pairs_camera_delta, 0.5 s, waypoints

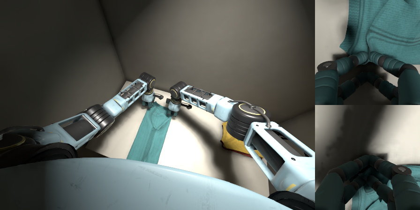R 97 49 778, -3 55 84, -33 78 -52, 0, tips 19 -2 131, 19 7 133, -19 5 132, -19 -10 132. L -55 -5 810, -1 54 84, -33 79 -51, 0, tips 18 9 128, 19 -7 128, -19 -5 127, -19 5 127. Base. Camera 719, 0 -50 -87

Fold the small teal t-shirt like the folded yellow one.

R: position x=-2 y=+0 z=-19 rotation rx=+1.9 ry=+0.9 rz=-0.5 grip=+1 thumb thumb_x=+0 thumb_y=+27 thumb_z=-20 index index_x=+0 index_y=-42 index_z=-34 middle middle_x=+0 middle_y=-39 middle_z=-32 ring ring_x=+0 ring_y=+42 ring_z=-32 | L: position x=-4 y=-2 z=-20 rotation rx=+1.6 ry=+0.6 rz=-0.3 thumb thumb_x=+0 thumb_y=-21 thumb_z=-11 index index_x=+0 index_y=+29 index_z=-21 middle middle_x=+0 middle_y=+28 middle_z=-19 ring ring_x=+0 ring_y=-26 ring_z=-19
